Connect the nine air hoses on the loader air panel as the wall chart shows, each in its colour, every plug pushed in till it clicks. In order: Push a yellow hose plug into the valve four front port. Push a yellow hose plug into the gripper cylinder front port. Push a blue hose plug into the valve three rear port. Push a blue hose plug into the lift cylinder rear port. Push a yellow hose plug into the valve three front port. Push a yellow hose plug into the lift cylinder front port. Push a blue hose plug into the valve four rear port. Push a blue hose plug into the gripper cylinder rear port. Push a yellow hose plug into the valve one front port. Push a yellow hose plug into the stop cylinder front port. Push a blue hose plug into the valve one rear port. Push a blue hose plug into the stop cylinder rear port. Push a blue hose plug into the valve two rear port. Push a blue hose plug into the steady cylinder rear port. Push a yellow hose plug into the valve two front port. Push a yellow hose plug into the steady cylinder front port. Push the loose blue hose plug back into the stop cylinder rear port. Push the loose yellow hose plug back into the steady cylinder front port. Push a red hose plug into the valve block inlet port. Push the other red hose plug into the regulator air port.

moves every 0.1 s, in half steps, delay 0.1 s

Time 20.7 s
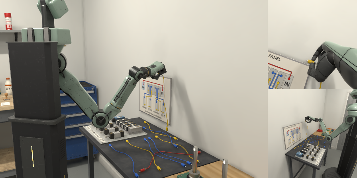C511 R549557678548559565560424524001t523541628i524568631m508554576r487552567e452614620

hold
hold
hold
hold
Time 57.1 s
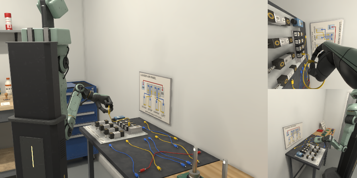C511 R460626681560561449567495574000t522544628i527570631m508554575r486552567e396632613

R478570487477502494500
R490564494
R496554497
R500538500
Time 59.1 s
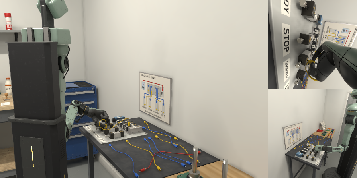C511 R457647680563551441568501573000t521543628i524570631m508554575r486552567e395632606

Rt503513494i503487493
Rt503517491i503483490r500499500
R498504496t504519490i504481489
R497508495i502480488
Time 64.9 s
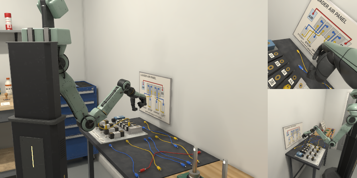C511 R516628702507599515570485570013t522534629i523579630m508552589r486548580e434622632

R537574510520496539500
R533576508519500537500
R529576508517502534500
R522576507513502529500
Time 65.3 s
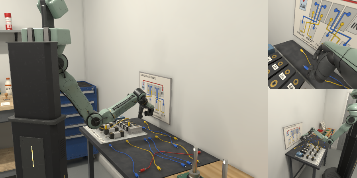C511 R523643705478593529571495570013t522534629i523579630m508552589r486548580e444618630

R513572504508502521500
R504566503505502509500
R496550502502502504500
R496532500
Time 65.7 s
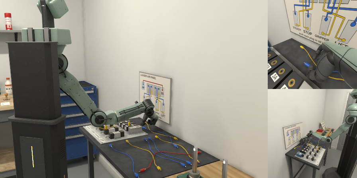C511 R526657706466587535572500569013t522534629i523579630m508552589r486548580e447616630

R498516501
hold
hold
hold
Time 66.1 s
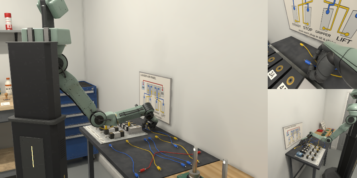C511 R526660706466587535572500569013t522534629i523579630m508552589r486548580e446616630

hold
R493506508499506498500
R489512514499514498500
R488518515500516500500
R491518513500512500500t500502499i500499500
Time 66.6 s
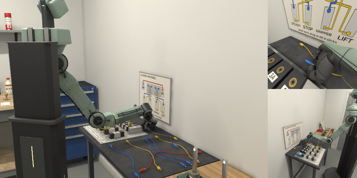C511 R524662708469588537577500564013t522534629i523579630m508552589r486548580e442619630

R495518507500506500500t500501499
R497514504t500503499i500497499m500500499r500500499
R498512501t500507497i501493497m500500496r500500496
Rt501513496i502488495
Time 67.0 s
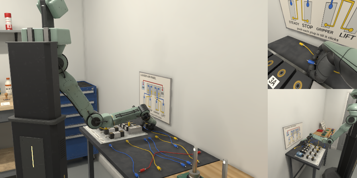C511 R524664709470588538579500561010t523536628i523577630m508552589r486548579e441619630

Rt500514495i502488495m500500496r500500496
Rt500511496m500500496r500500497
Rt500511496i502492497m500500496r500500497
R498508501i502491497m500500496r500501497
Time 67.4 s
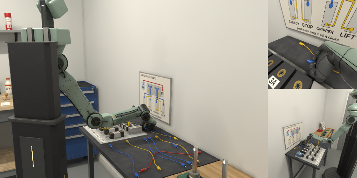C511 R524664709470588538579501561000t524542627i525571628m508552583r486548574e441619631

R499496498t500511495i502489496m500500496r500501497
R500480496501502497500t500512495i501488495m500500496r500501497
R506448486507504492500t500511495i501489495r500501497
R512418471511504486500t500507497i501493497m500501497r500501497
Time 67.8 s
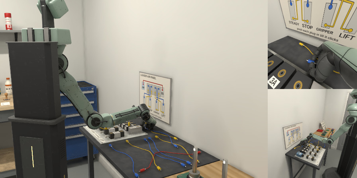C511 R524661709472588539580499560000t523543628i524570629m508552578r486550570e439620629

R521394453514506479500t500506498i501494498
R527378439518508473500t500507497i501493497m500502499r500502498
R532376430519510472500t501509496i502492496
R537378423519510472500t501510495i502490495
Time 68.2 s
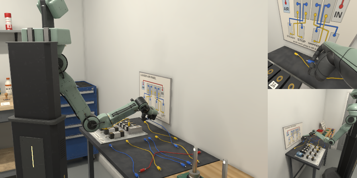C511 R530636698491586550581477554000t523543628i524570630m508554576r486551567e436623622

R540384412515512472500t501511494i502489494
R545392403514514475500t501513493i502488492
R548400397511514478500
R552406390510514479500t502514493i503486492
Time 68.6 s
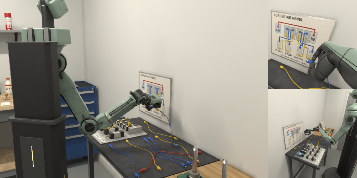C511 R538614681511580559580457543000t523543628i524570630m508554576r486552567e437623617

R553412388508516480500i503486493
R552418390506516481500
R549424394505514484500
R547432398505512488500
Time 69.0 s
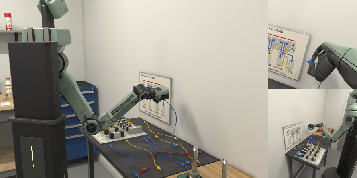C511 R552591654532572562576442530000t524543628i526570630m508554576r486552567e445619607

R542436411505510488500
R533434429504506487500t501513494i501488493
R521428453503502485500t500511495i500489494m500500499
R511424477503498483500t500507497i500493496
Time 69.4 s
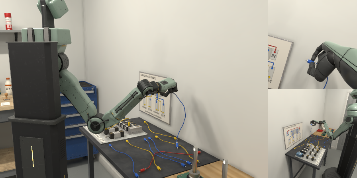C511 R561576635542566562571434523000t524543629i526570630m508554576r486552567e454613599

R504426491503496483500t500506497i500494496
R502432499502496486500
R500450500501496488500
R498468501501498493500
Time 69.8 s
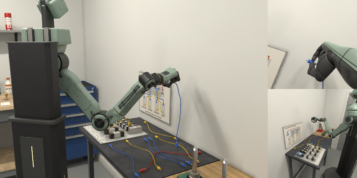C511 R562560633547560564562425524000t523543629i524570630m508554575r486552567e459609597

R498484501
R500494500501500497500
R500500500
hold
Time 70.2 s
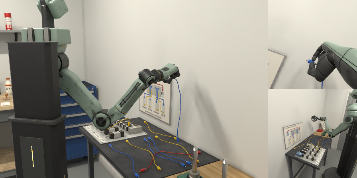C511 R562557633549559565560424524000t523543629i524570630m508554575r486552567e460608597

hold
hold
hold
hold
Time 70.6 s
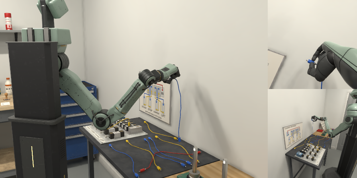C511 R562557633549558565560424524000t523543629i524570630m508554575r486552567e460609597

hold
hold
hold
hold
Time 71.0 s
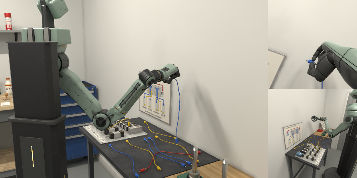C511 R562557633549558565560424524000t523543629i524570630m508554575r486552567e460609597

hold
hold
hold
hold
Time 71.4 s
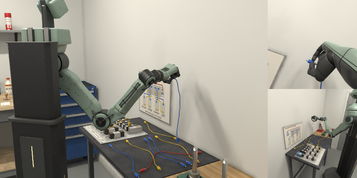C511 R562557633549558565560424524000t523543629i524570630m508554575r486552567e460609597

hold
R496500506
R493500513
R487500522
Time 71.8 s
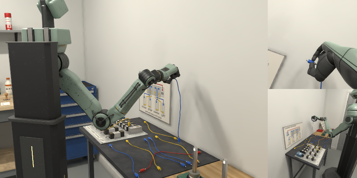C511 R562557634549558565560424524000t523543629i524570630m508554575r486552567e459609598

R480500535
R472500555
R466500569t500507497i501493497m500500501
R461500587t501509496i502492496
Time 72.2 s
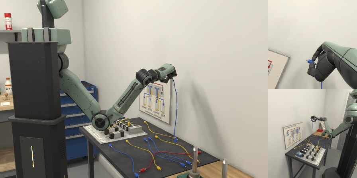C511 R557557644549559565560424524000t523543629i524570630m508554575r486552567e456612604

R461500603500498500500t501510495i502490495
R457502618t501512494i502489494
R452502630t501513493i502488493
R446502635t502515492i503486492
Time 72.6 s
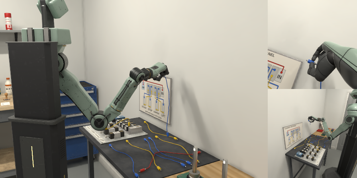C511 R548558668548559565560424524000t523543629i524570630m508554576r486552567e451616617

R440502638
R438504637
R436502634
R434502635
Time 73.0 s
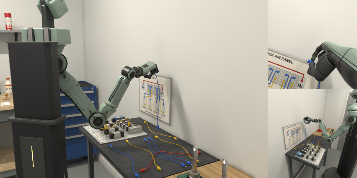C511 R534558699548559565560424525000t524543629i527570630m508554576r486552567e443618632

R434504635
R432504636
R434502630
R439504623
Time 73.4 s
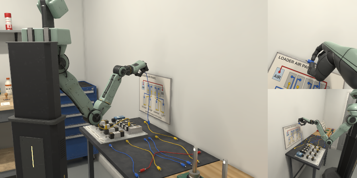C511 R520559730548559565560424525000t524543629i527570630m508554576r486552567e435616647

R447504612
R454502600
R462502584
R467502568
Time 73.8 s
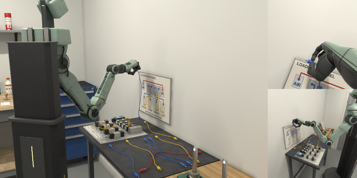C511 R508560754548559565560424525000t524543629i527570630m508554576r486552567e430613659

R474502554i500487492
R480500540t501510495i499491494m500500499
R488502524t501508496i500492496
R494500514t501506497i501494497
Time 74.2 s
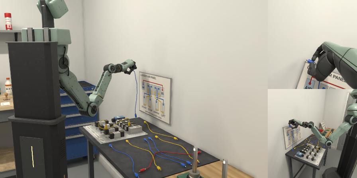C511 R503560765548559565560424524000t524543629i524570630m508554576r486552567e428611664

R498500505
hold
hold
hold
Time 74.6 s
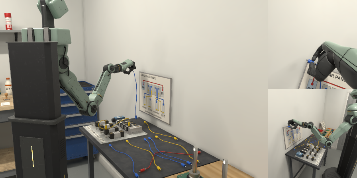C511 R502561766548559565560424525000t524543629i524570630m508554575r486552567e428610664

hold
hold
hold
hold
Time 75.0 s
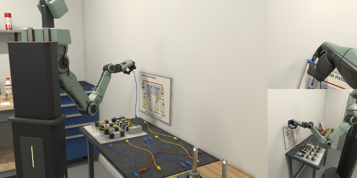C511 R502561766548559565560424525000t524543629i524570630m508554575r486552567e428610664

hold
hold
hold
hold
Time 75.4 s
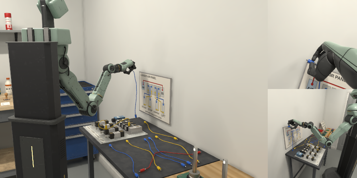C511 R502561766548559565560424525000t524543629i524570630m508554575r486552567e428610664

hold
hold
hold
R498502496
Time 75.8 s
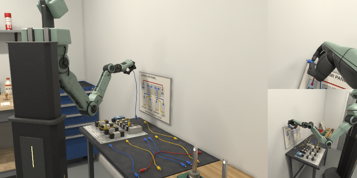C511 R502561766548559565560424525000t524543629i524570630m508554575r486552567e428610664

R498504492
R502508486
R504514478
R510520468
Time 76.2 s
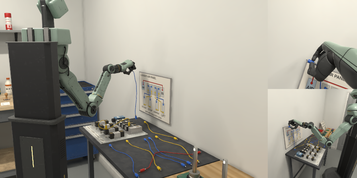C511 R502562764548559565560424525000t524543629i524570630m508554575r486552567e427612661

R517522458
R526528446
R535530433
R547536416500498500500
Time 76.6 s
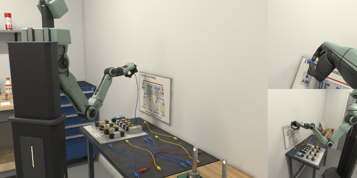C511 R507568753548559565560424525000t524543629i524570630m508554575r486552567e427617652

R555540400497498499500
R560542389t501508496i501493496m500500501
R562546383497502499500t501510495i502491495
R561554381488510499500t501511494i502490494
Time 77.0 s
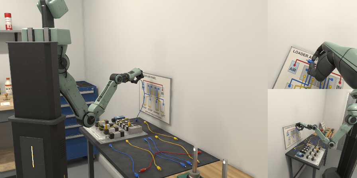C511 R520577730548559565559424526000t524543629i524570630m508554575r486552567e428623636

R557562383477518498500t501513493i502489493
R553574388462526499500t502514493i503487493
R547586393446534500500t502515492i503487492
R534594404439536504500
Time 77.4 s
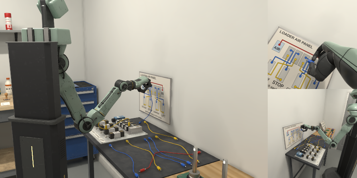C511 R532593703557570543563430533000t524543629i526570630m508554576r486552567e425626628

R520598416435534509500
R493590443435528509500
R464574473436522506500
R431550510438514502500
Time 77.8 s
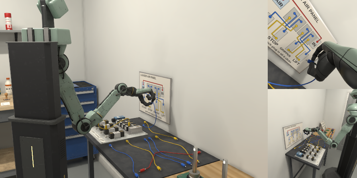C511 R534614685557582493574452546000t524543629i526570630m508554576r486552567e421627629

R408530540442506500500
R406522562444502500500
R413524571444502500500
R424530575445504501500
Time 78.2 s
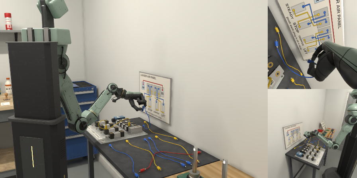C511 R516621692557570457576475560000t524543629i526570630m508554576r486552567e415626638

R438534572445506501500
R448538565448506500500
R458546550459504499500
R472552532470502499500
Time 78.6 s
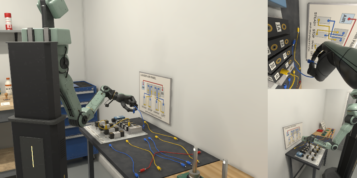C511 R503628706555546430579500561000t524543629i526570630m508554576r486552567e414622651

R488550515
R497546504498500501500
R500534500t502514492
R500520500t501510495i500491495m500500499
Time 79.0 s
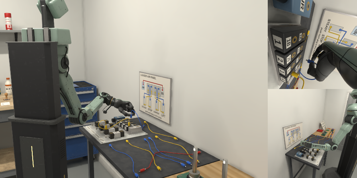C511 R500639708554539425580506560000t524543629i526570630m508554576r486552567e413621653

R500510500t501506497i499494497
hold
Ri501494497
hold
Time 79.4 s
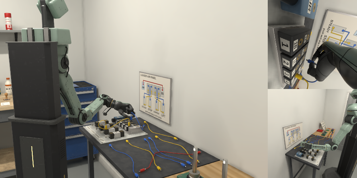C511 R500641708554539426579505560000t524543629i524570630m508554575r486552567e413621653

hold
R500506500497500499500
R500512500494500496500
R500518500
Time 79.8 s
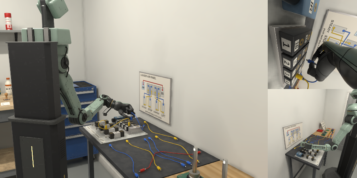C511 R500642708554537425579506560000t524543629i524570630m508554575r486552567e413621653

R500520500497498499500
R500516500
R498510501500500500500
Rt501508496i501493496m500500501
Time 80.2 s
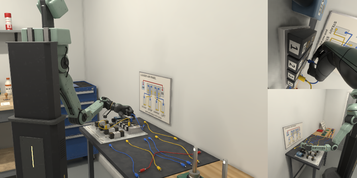C511 R500645708555536425579506561000t524543629i524570630m508554575r486552567e413621653

Rt502510495i502491495
Rt502511494i502490494
Rt502512494i502489494
Rt503516491i503486491
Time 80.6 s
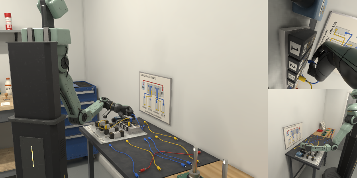C511 R500645709555536425579506561000t524543629i524570630m508554576r486552567e413621653

R501506497t503519489i504483489
R501508497t503520489i504482489
R499512498
R500516496t503521488
